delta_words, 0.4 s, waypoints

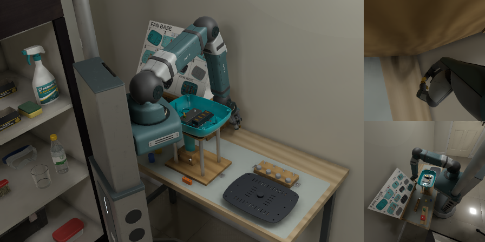R 180 1154 1698, 33 93 -14, 23 6 97, 1, tips 18 34 106, 19 57 108, 7 44 64. Base. Camera 1194, -4 54 84, 100 7 0

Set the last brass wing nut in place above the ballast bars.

R right 15 up 92 near 31 cw 6 tipleft 2 close 1t500504498i500496498m500500500 B500500500
